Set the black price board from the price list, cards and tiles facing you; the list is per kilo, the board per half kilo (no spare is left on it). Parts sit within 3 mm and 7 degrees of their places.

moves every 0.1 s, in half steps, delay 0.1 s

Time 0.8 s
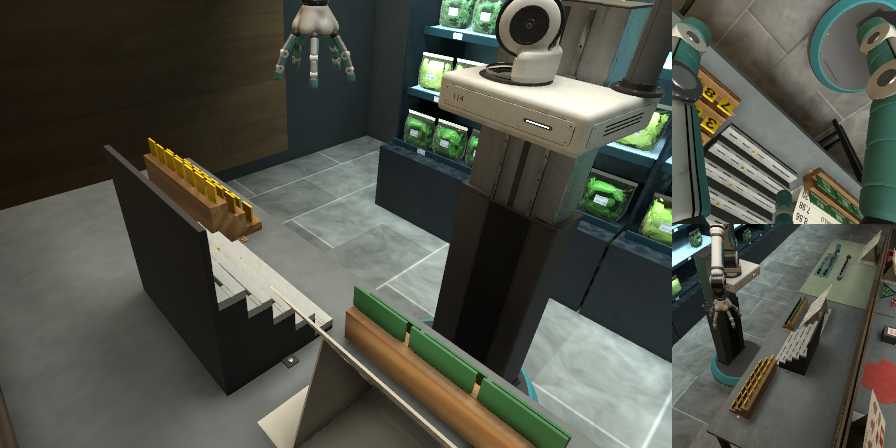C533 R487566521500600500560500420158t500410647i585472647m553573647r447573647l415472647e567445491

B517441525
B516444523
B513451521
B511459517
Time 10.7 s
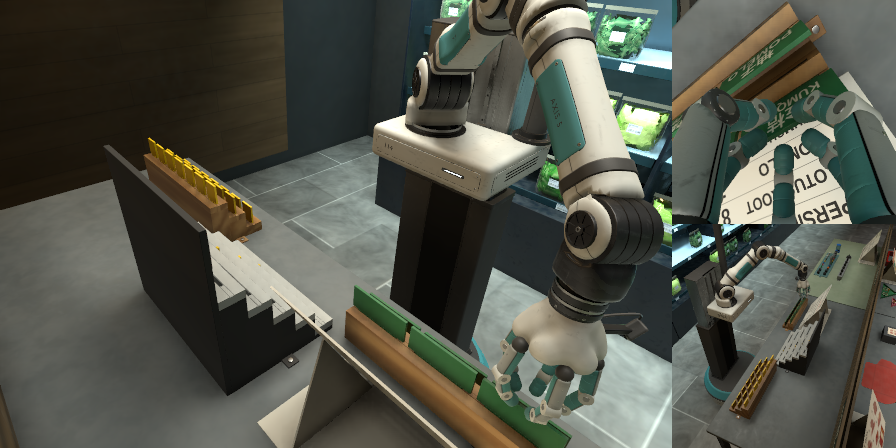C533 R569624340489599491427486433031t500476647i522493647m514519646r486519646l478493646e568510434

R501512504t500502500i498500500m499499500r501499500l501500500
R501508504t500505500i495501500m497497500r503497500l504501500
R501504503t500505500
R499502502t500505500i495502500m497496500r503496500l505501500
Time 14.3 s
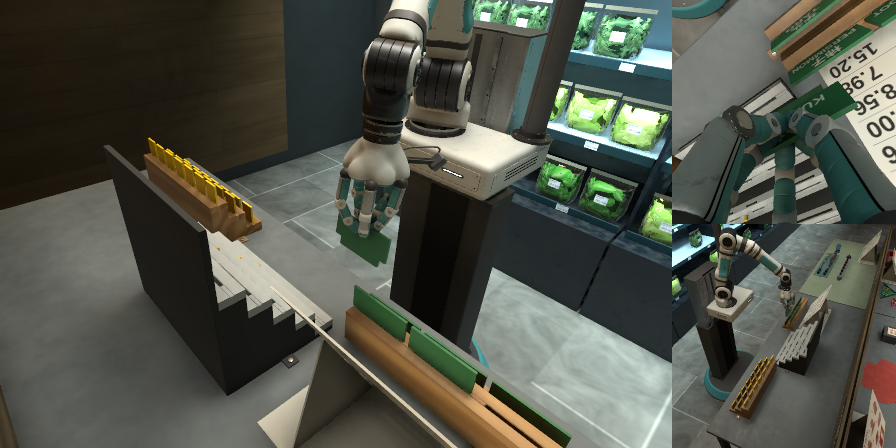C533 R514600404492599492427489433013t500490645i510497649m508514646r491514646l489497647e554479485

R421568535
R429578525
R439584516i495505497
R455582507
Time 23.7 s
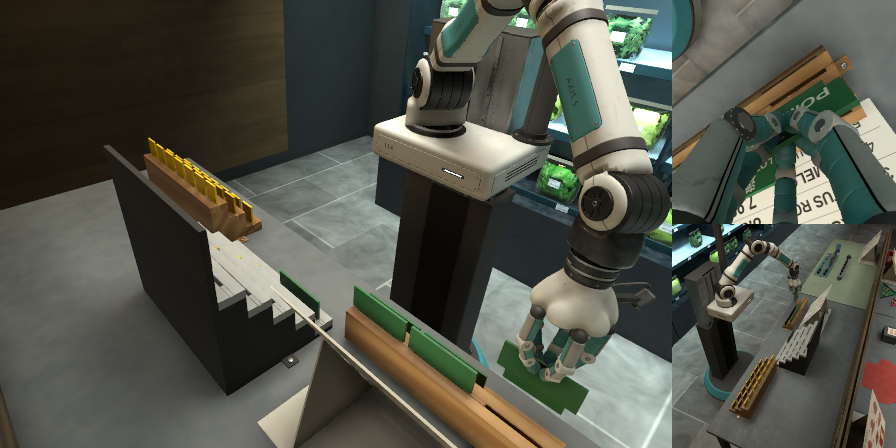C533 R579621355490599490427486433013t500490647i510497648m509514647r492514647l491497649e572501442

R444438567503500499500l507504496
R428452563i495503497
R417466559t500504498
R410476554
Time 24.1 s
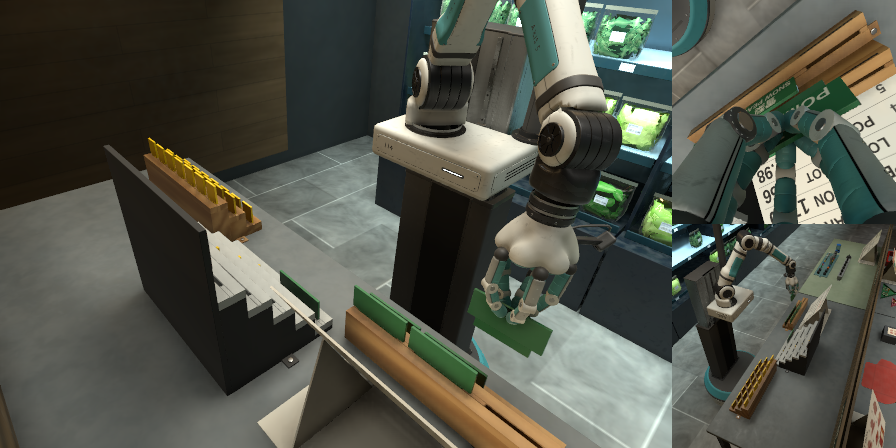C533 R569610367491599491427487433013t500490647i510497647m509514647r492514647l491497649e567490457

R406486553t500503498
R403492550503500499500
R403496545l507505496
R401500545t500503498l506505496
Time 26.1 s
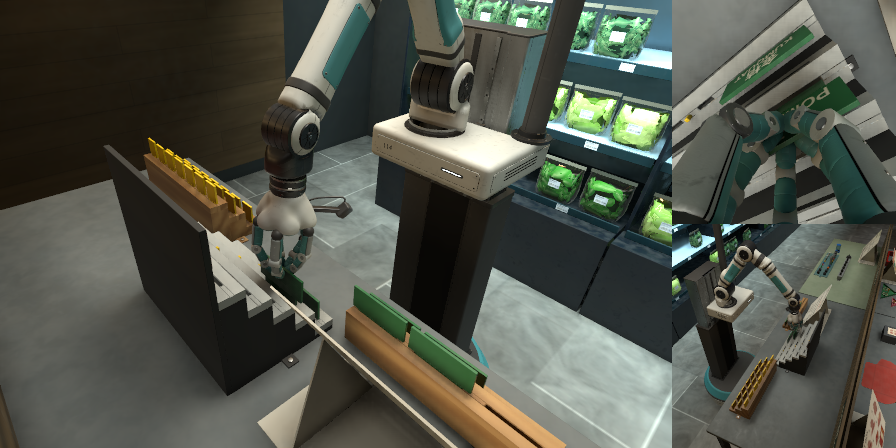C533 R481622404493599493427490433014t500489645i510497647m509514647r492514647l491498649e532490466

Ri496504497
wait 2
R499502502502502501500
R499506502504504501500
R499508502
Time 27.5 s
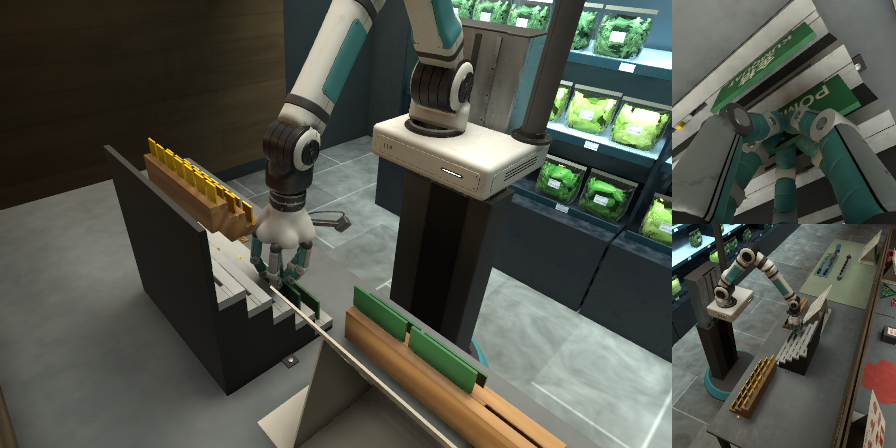C533 R480628403490599494426489434014t500489645i510497647m509514647r492515647l491498649e530493463

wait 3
Rt500499499i500503498m499497498r501496498l501505498
Rt500492500i508500500m502501499r498500499l492502499
Rt500486500i514498500m504504500r495504499l484499499
Rt500486501i514498501m505504501r495504500l483499499
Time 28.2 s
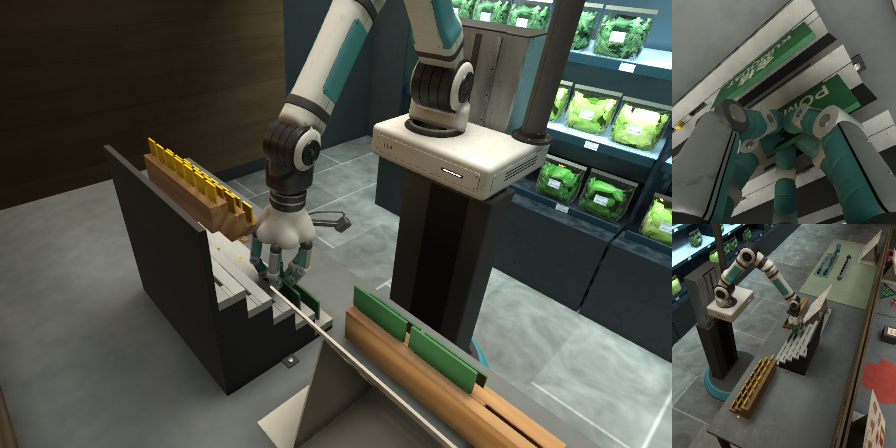C533 R480628403490599494426489434016t500487645i511497646m509515646r491515647l490497648e530493463

Rt500492501i512497501m506505501r495504500l485497499
Rt500498501r496504501l491496499
R497494501i501499500m505505501l498498499
R497486501t500501500i498500500m504506502r497504502l502499500
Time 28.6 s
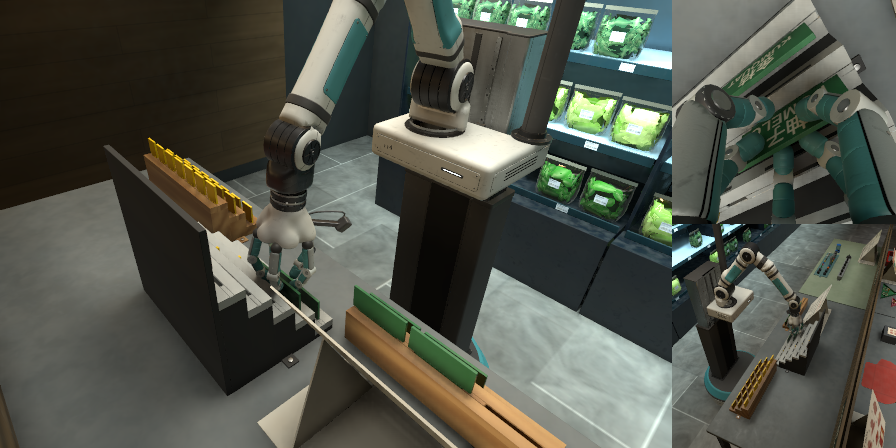C533 R480628403490599494426488434030t500474646i526494647m513516645r487517645l473494646e530493463

R499478502t500501500l503500501
R501470503t500501500i498500500m502504502r499502501l503500501
R518470496t500501500m500501501r501500500l502500500
R541476487i499499500m498498500r502499500
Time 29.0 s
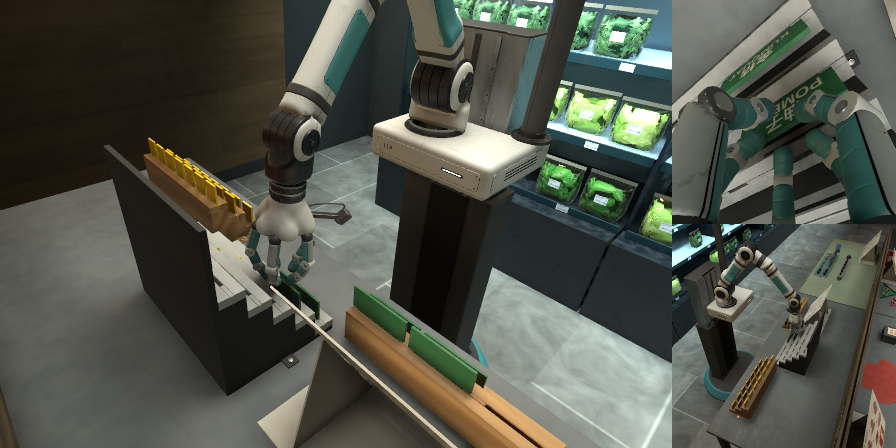C533 R480623402490599493426488434036t500475646i523494647m517522647r484521647l476494647e532491465

R565480475
R579482463497500501500t500501501r501499500l501499500
R590486456l501499500
R596490452t500501500
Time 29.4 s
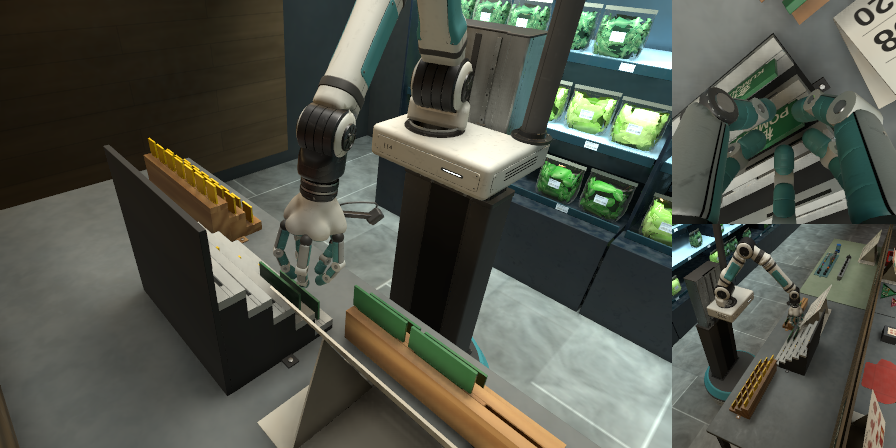C533 R492620397490599493426487434033t500476646i523493647m515520647r486520647l477493647e539489465

R595492449498498499500
R596494448
R596496448
R596498448498498499500
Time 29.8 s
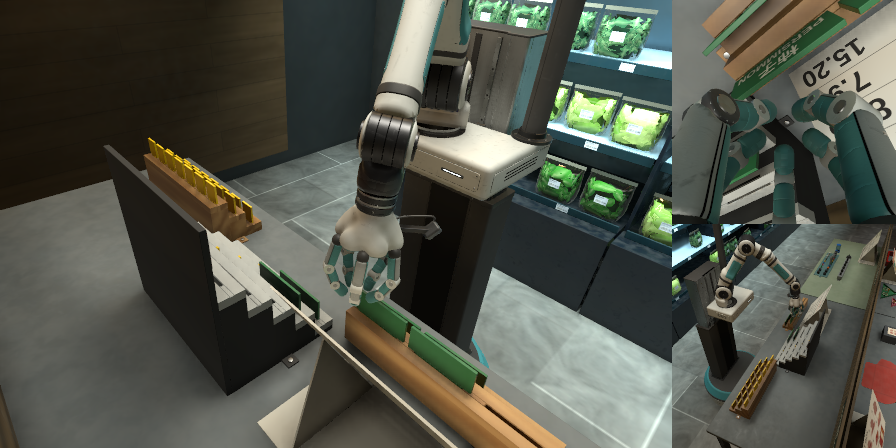C533 R516618384489599492426487434032t500477646i523493647m514519647r486520647l477493647e547488462

R595500445
R592502446
R582504449496500499500
R569508457
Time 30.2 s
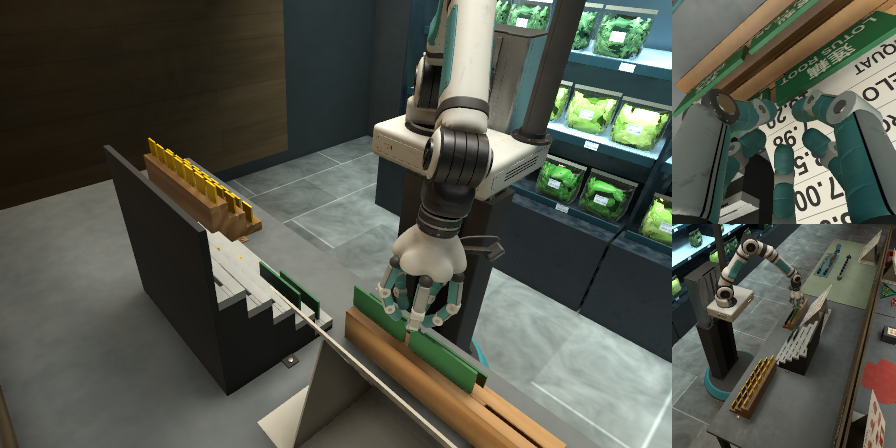C533 R536619371489599491427486433032t500477646i523493647m514519647r486520647l477493647e554491455

R550512467
R532512476
R517508487
hold
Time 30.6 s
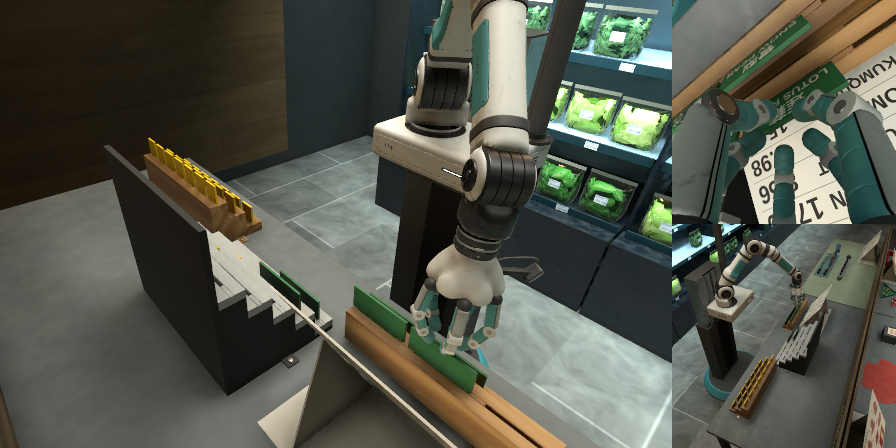C533 R546622364489599491427486434032t500477646i523493647m514519647r486520647l477493647e558495449

hold
hold
R499510502500498500500
R499520504
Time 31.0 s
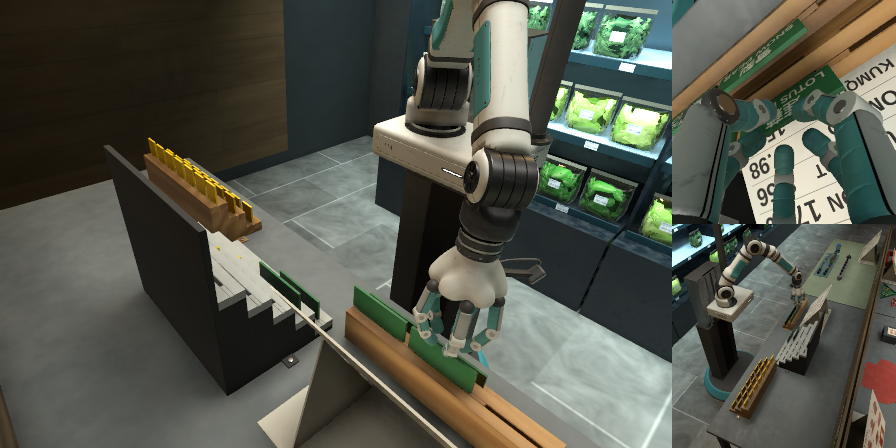C533 R546622364489599490427486433032t500477646i523493647m514519647r486520647l477493647e559495449

R499524504
R501520503t500501500i498501500m498498500r501498500l502501500
R501514503t500505500i495502500m496496500r503495500l505502500
R501506504m496495500
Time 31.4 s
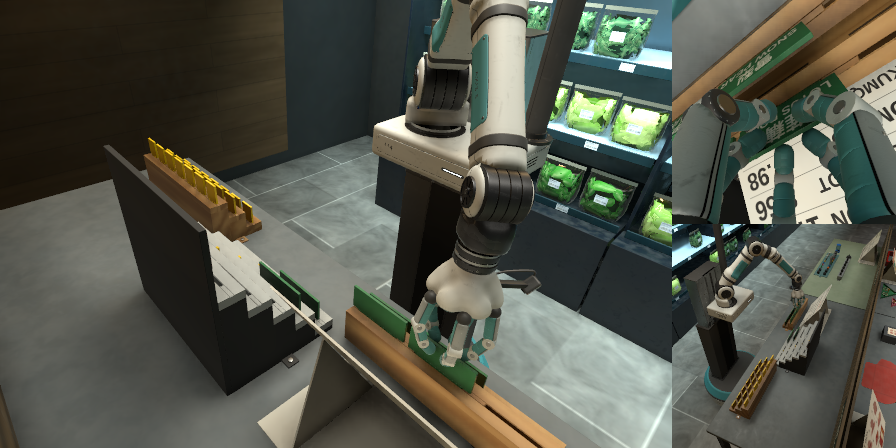C533 R546627364489599490427486433031t500477646i522493647m514519647r486519647l478493647e558497446

R499502504t500505501i494502500m496495500r504495500l505501500
Rt500505500i494501499m497495499r504495499l506501499
Rt500505500i494502500m496495500r504495500l505501500
Rt500506499i494502499m499499499r501498499l505502499
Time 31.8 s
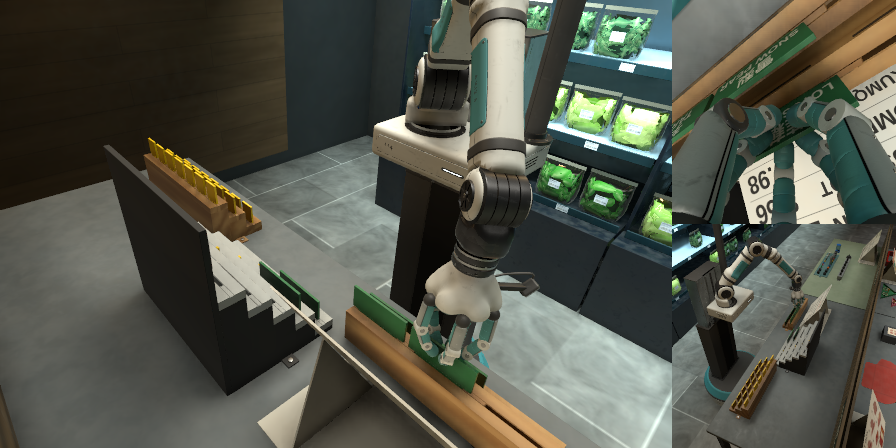C533 R546628364489599490427486433017t500484647i516494647m510514647r490514647l484494647e558498446

Rt500505499i494503499l505503499
Rt500505500i494503499l506503500
Rt500504500i494503499r500499499
R501496503t500505500i493503499l506503499
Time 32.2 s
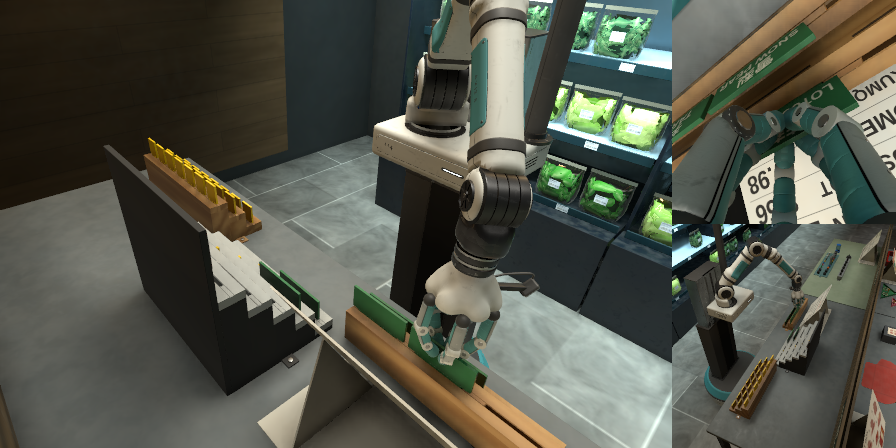C533 R546628364489599490427486433014t500489647i512496648m509514647r490514647l488495648e558498446

R501490503t500506499i491503501l509503501
R499482502t500503498i491503499m499496498r502495498l509503499
R499476502t500504497i492502494m497494497r504493497l508502494
R501470504i493502492l507502492
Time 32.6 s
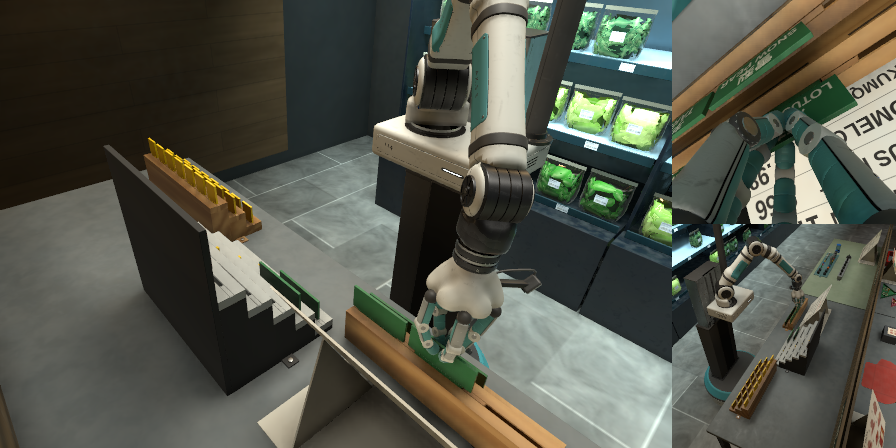C533 R546627364489599490427486433015t500490648i510497652m509515647r490515648l490497652e558497447

R508460514
R515452524
R510438536501500498500
R499428544t500503498i494503496l506503496
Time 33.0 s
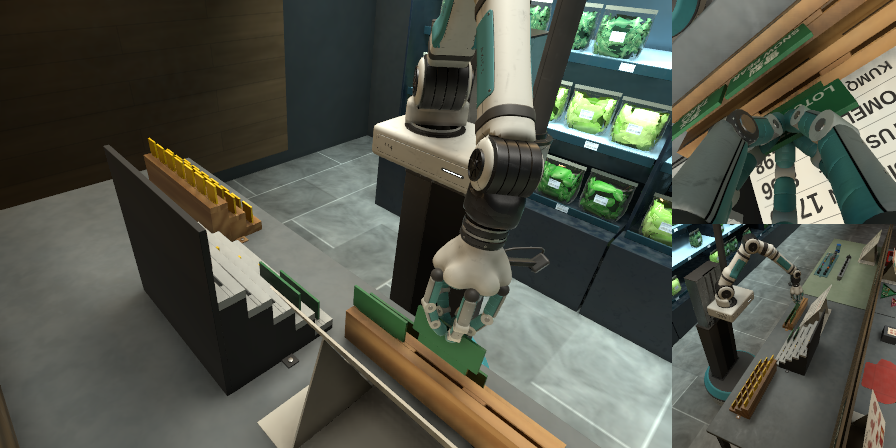C533 R548617367490599490427486433012t500491647i510497648m509514646r491514647l489496648e559493452

R475426551
R453430553
R435440551503500499500
R422454546
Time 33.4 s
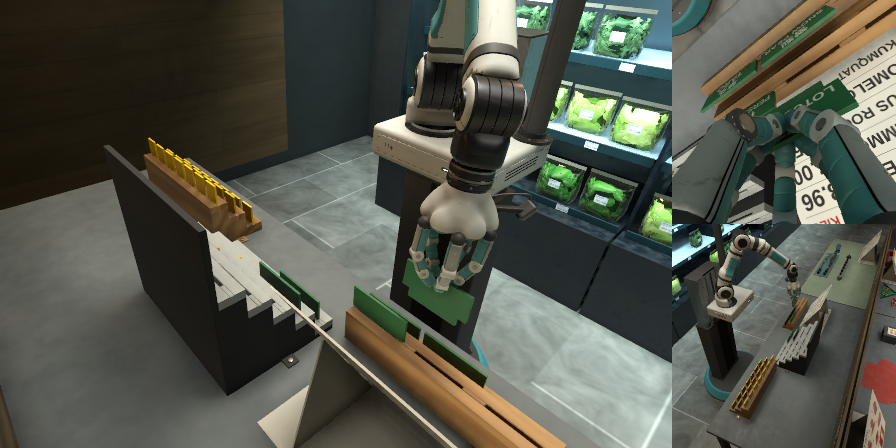C533 R541602377491599490427486433012t500491646i511497648m508514646r492514647l489497648e558484467

R412468543t500502498
R407476539i495503497l505503497
R404486535502500501500
R401494532
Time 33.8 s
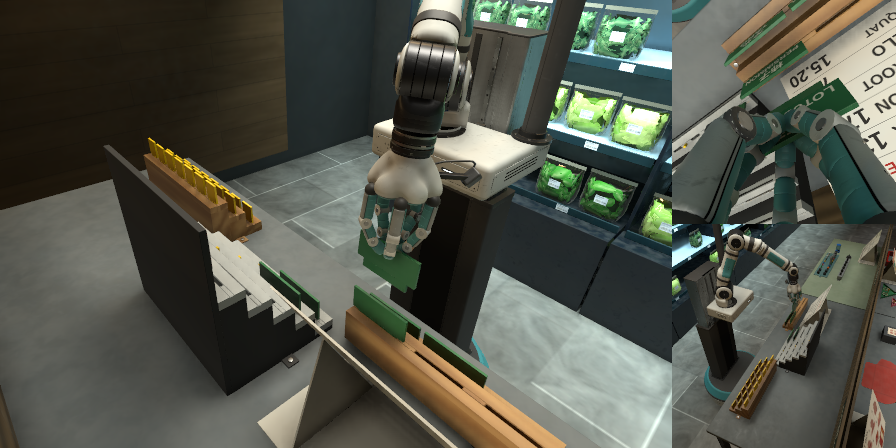C533 R522595386491599491427488433012t500491646i510497648m508514646r492514647l489497648e554481475

R400502530502500501500
R401510528
R404518525500500500500
R405524521500500500500l504504497
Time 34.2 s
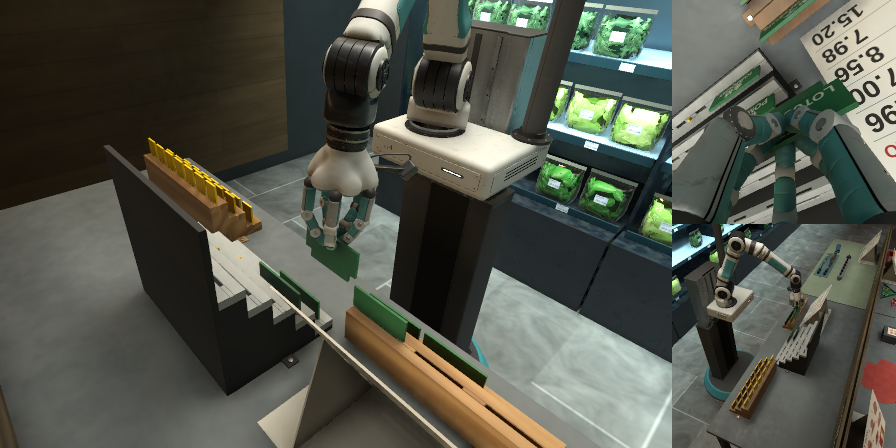C533 R500597392492599492427489432012t500491646i510497648m508514646r492514647l489497648e548482474

R408532520
R414538515
R427540514i496504497
R441538510500500500500
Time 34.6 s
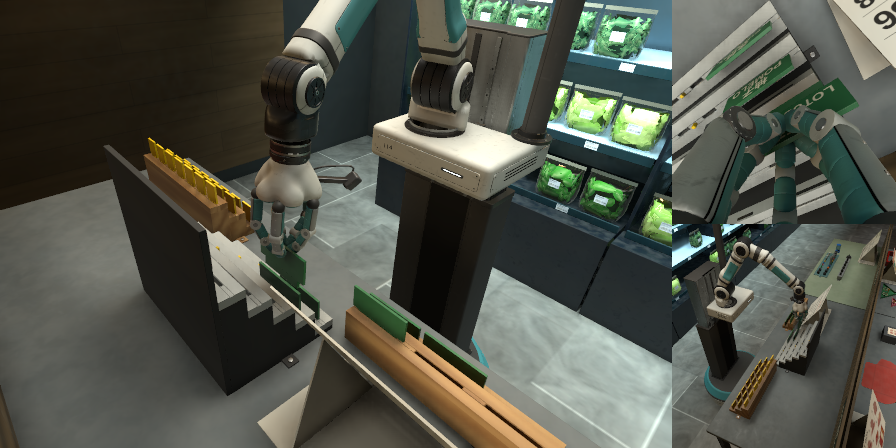C533 R481605395493599492427489432012t500491646i510497648m508514646r492514647l489497648e538487469

R457530506
R473522505
R488510504t500502499l504504497
R497502503
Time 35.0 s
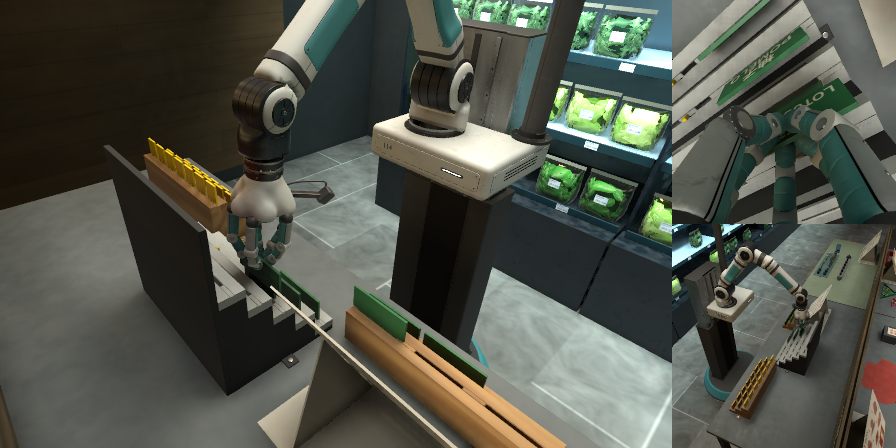C533 R472611396493599493427490432012t500491646i511497648m508514646r492514647l489497647e531491465

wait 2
Ri496504497
Rl503504497
hold
R501498504
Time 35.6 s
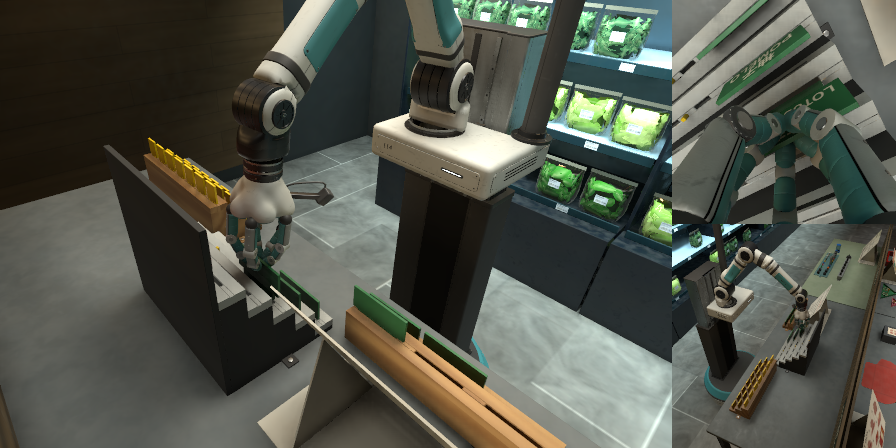C533 R472612395493599492427489432012t500491646i511497647m508514646r492514647l489497647e531491465

R500500506502500501500
R500502506i497504497
R499506502t500501498
R499510502
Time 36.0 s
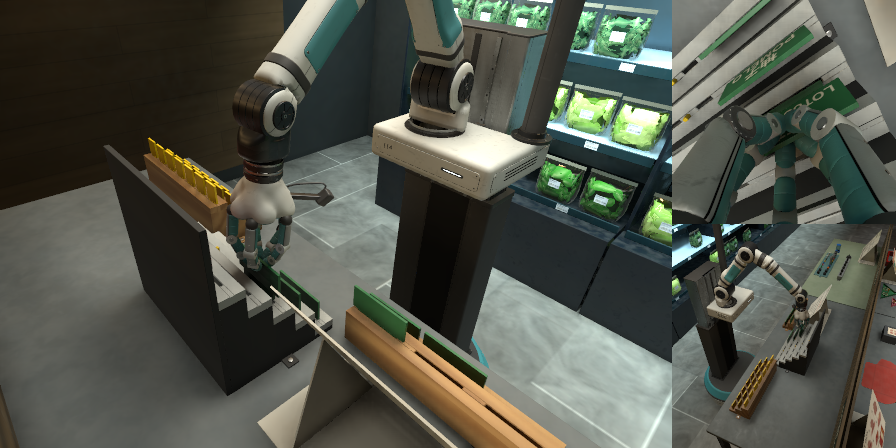C533 R472612396492599493427490432012t500491646i511497647m508514646r492514647l489497647e531492465

R499512502
R497514501497498501500
R496516499497498503500
R497510501
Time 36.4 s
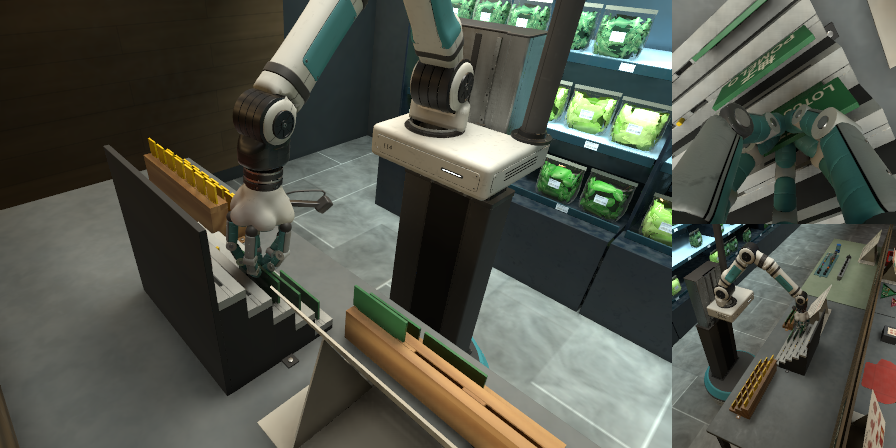C533 R472615396492599493428489432013t500490644i511497647m508514646r492514647l489497647e530493464

R499502502
hold
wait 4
Rt500501500i498504498m499495498r502495497l502504498
Rt500495501i504502500m501498499r499498498l496502500
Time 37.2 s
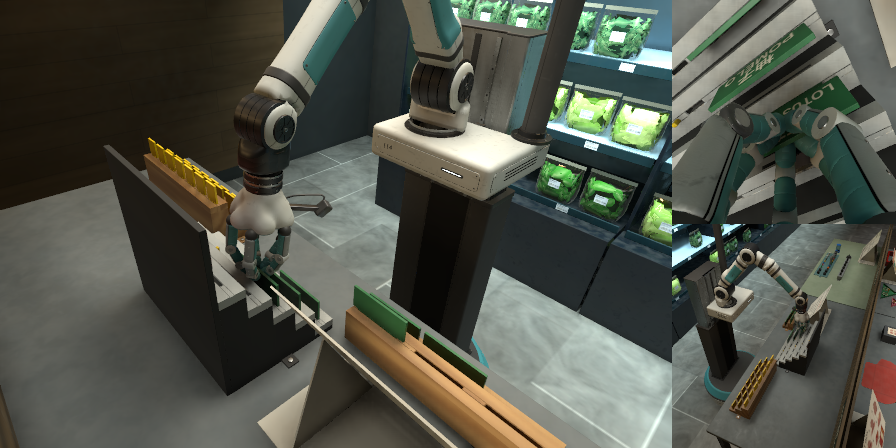C533 R472617395491599492428488432013t500490644i511497647m508514647r492514647l489497647e529493463

Rt500488501i512499500m504503499r496503499l488500500
Rt500485501i515498501m505504500r495505500l485499501
Ri513497501m505504501r495505500l486498501
Ri507497500m504503500r496504500l491497500
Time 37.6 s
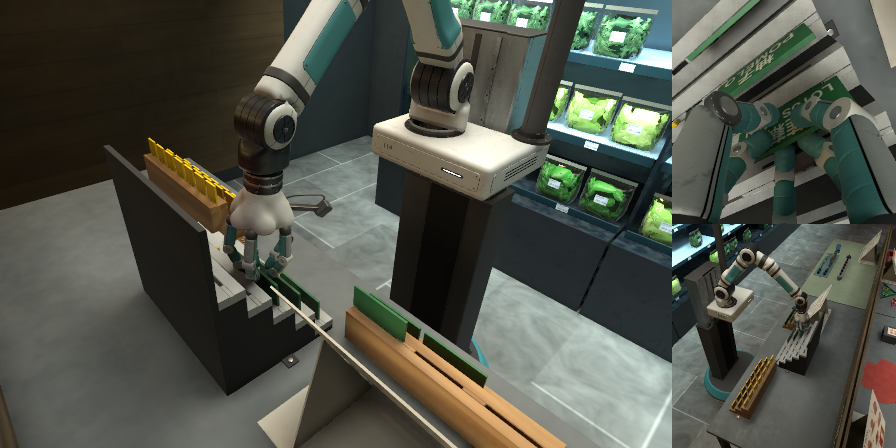C533 R472617395491599492428488432024t500480646i519496647m511517646r489516646l481496647e529493463

Rt500499501i501498500m503503501r496504501l498498500
R499492502l501499500
R499482502t500501500i498500500m502503501l503500500
R499472502t500501500
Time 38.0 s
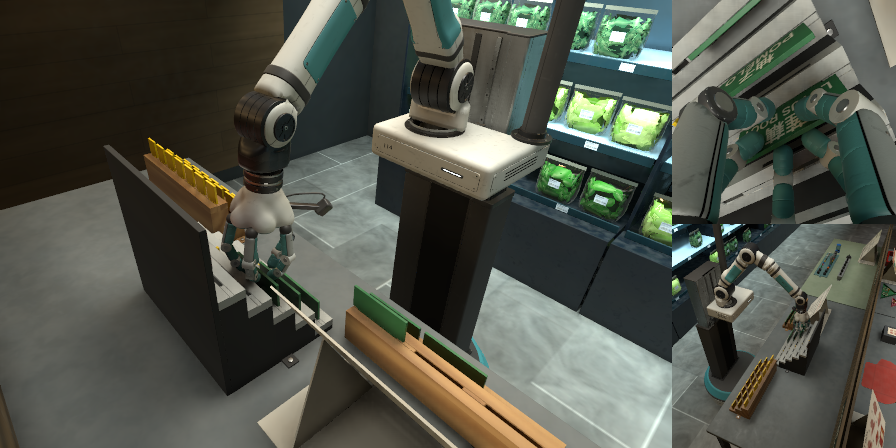C533 R472616395491599492428488432033t500475647i525493647m515519647r485519646l474494647e529493463

R508470503m499500500r500502501l502500500
R527476501r501499500l501499500
R549486501r502499500l501499500
R566492499499502502500t500501500i499499500m499499500l501499500
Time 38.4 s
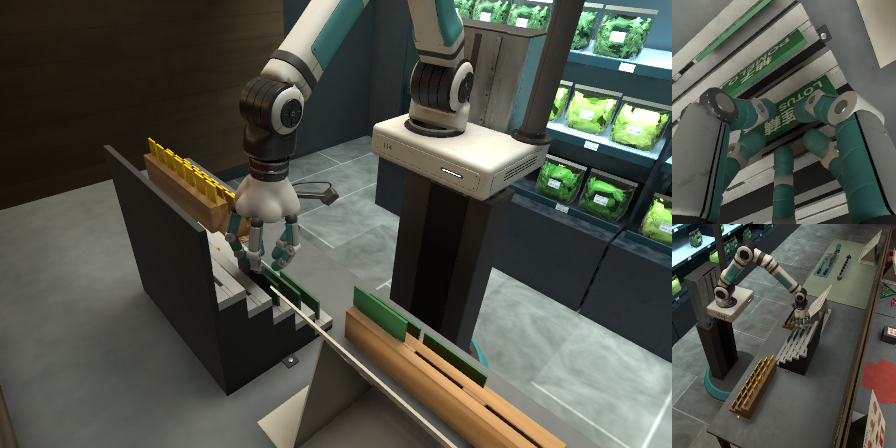C533 R474611395491599492428488432034t500476646i524494647m515520647r485521647l476494647e532491466

R582500496r501499500
R591508495
R594512494498500499500
R594516492
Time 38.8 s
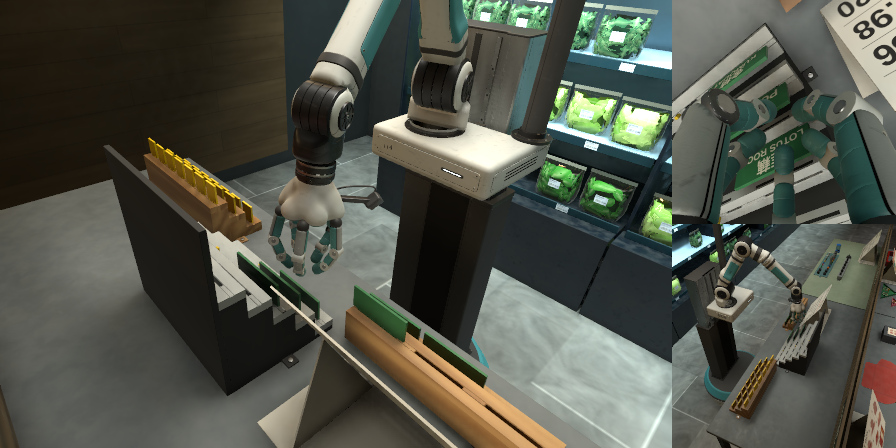C533 R491611394490599492428487432032t500477646i523493647m514519647r486519647l477493647e540487468

R593518491498502499500
R590522492
R583524490498500499500
R570524489
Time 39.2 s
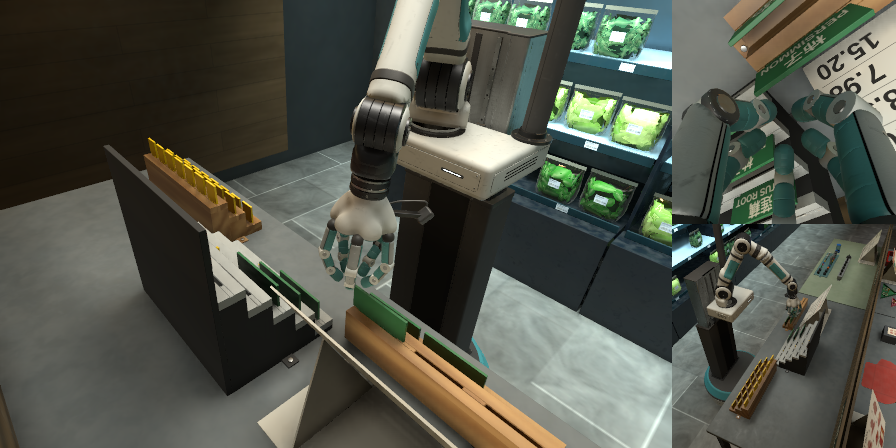C533 R514616391489599491427486433031t500477646i523493647m514519647r486519647l477493647e547485467

R553522489
R535520491
R520516492
hold
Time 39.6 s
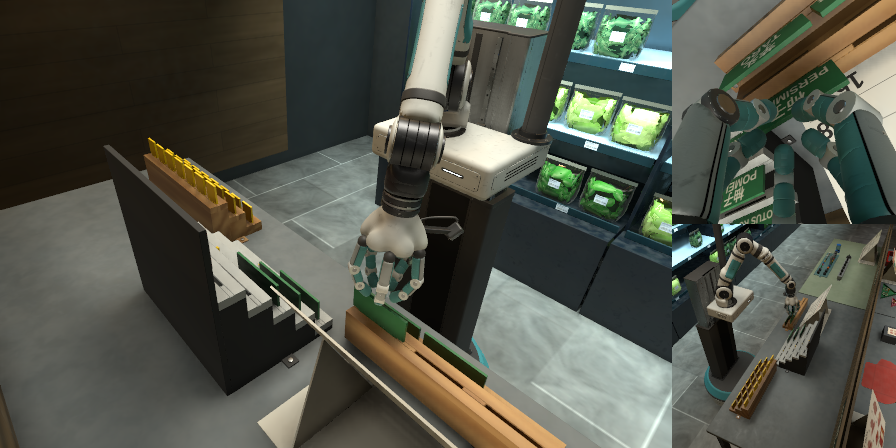C533 R524621388489599491427486433031t500477646i523493647m514519647r486519647l477493647e551487464

R502500501
hold
hold
R501508504
R501518504
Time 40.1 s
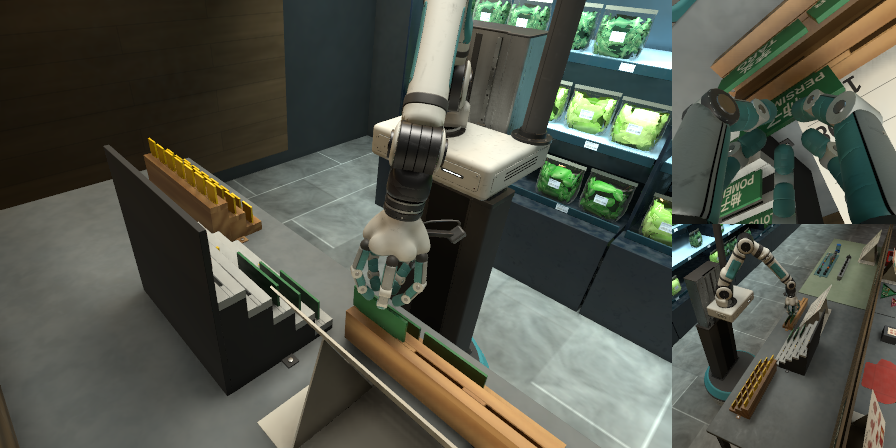C533 R524622387490599490427486433031t500477646i523493647m514519647r486519647l477493647e551487462

R501522504
R499520504t500501500i498501500m499498500r501498500l502501500
R499514504t500505500i495502500m497496500r503495500l505502500
R501508503i495502500m497496500l506502500
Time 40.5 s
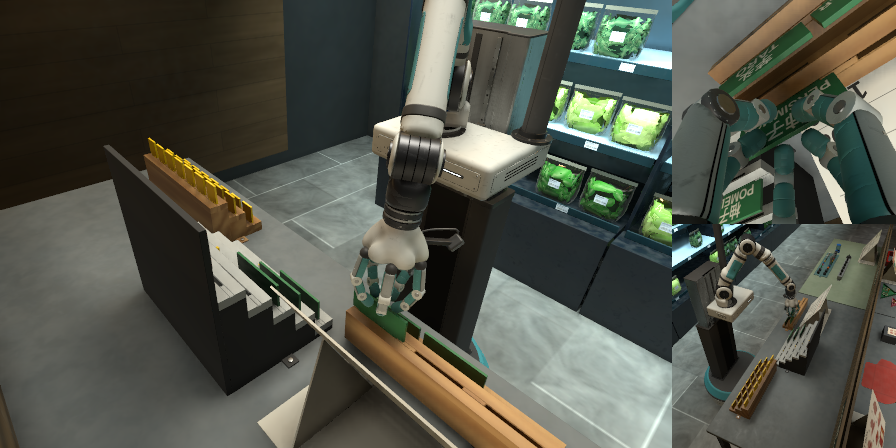C533 R525626388490599490427486433031t500477646i523493647m514519647r486519647l477493647e550489460

R501502503t500505500i494502499m497495499r504495499l506502499
Rt500505500i494502499m497495499r504495499l506502499
Rt500505500i495501500m497496500r504495500l506502500
Rt500505500i495502500m500501500r500500499
